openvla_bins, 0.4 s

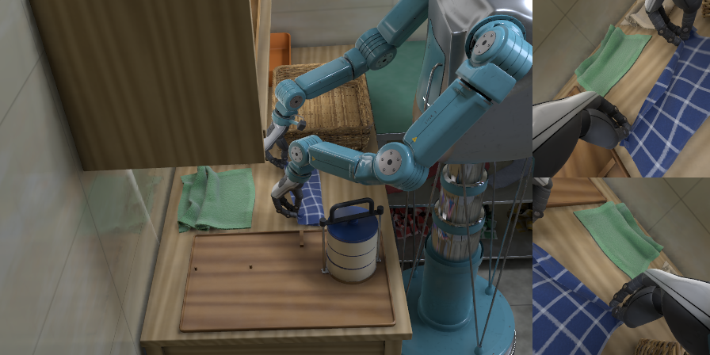R 46 -45 1939, 38 70 61, -92 37 15, 0, tips 16 43 123, 26 51 125, 3 51 125. L 80 91 1766, 38 75 55, 91 -20 -36, 0, tips 15 -48 121, 22 -53 124, 4 -51 122. Base. Camera 1221, -7 -77 -63

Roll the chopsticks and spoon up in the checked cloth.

125 135 134 128 128 128 0 128 128 128 128 128 128 128 128 128 126 133 133 128 128 128 0 128 128 128 128 128 128 128 128 128 128 128 128
